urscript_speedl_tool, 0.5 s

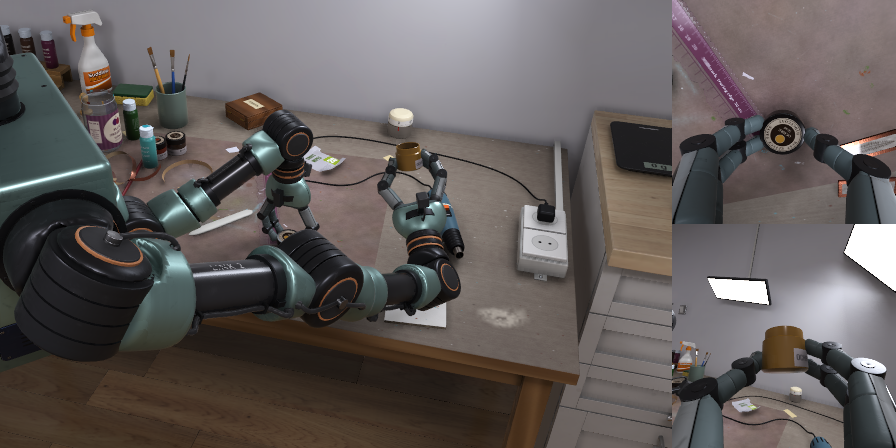R 153 641 1105, -13 -44 89, 98 -17 6, 36, tips 0 -27 145, 12 27 147, -12 26 147. L -62 841 1151, 0 100 8, 88 3 -47, 39, tips 0 28 145, 12 -28 146, -12 -27 146. Camera 1627, 2 57 82, 100 -4 0

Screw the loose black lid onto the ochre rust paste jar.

speedl(in_tool([0.000, 0.000, 0.000, 0.00, 0.00, 0.00]), a=5) # right
rq_move(211) # right
set_thumb([0.000, 0.000, 0.000]) # right
set_index([0.000, 0.000, 0.000]) # right
set_middle([0.000, 0.000, 0.000]) # right
speedl(in_tool([0.081, -0.051, -0.179, -0.23, 0.55, 0.01]), a=5) # left
rq_move(207) # left
set_thumb([0.000, 0.000, 0.000]) # left
set_index([0.000, 0.000, 0.000]) # left
set_middle([0.000, 0.000, 0.000]) # left
